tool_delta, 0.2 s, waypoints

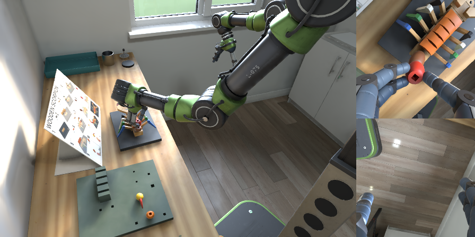R 279 644 1203, 0 100 0, -63 0 77, 126, tips 0 -75 146, 12 74 147, -12 74 147. L -156 712 794, -6 99 13, 52 -8 85, 18, tips 0 18 144, 12 -17 146, -12 -17 146. Base. Camera 851, 2 66 75, 100 -3 0

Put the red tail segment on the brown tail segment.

R500500500 L498499506500500500485t500483493i500517493m500514494 B500500500
